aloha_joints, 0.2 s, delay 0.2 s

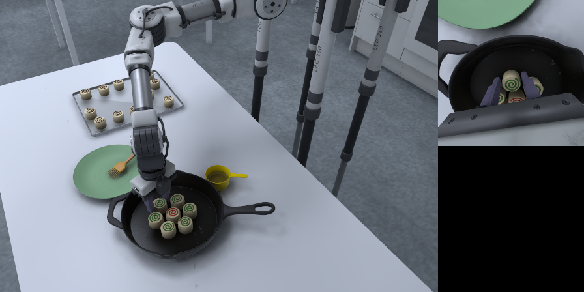R joints 13 87 -108 84 -91 71 -38, 739 265 780, 0 1 -100, -94 -33 0, 43. Torso joints 666. Base. Camera 921 905 1590, -37 -63 -68, -87 50 0
[0.228, 1.521, -1.888, 1.461, -1.580, 1.246, -0.670, 0.39, 0.666, 0.000, 0.000, 0.000]

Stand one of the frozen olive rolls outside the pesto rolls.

[0.290, 1.597, -1.837, 1.537, -1.527, 1.301, -0.674, 0.39, 0.666, 0.000, 0.000, 0.000]
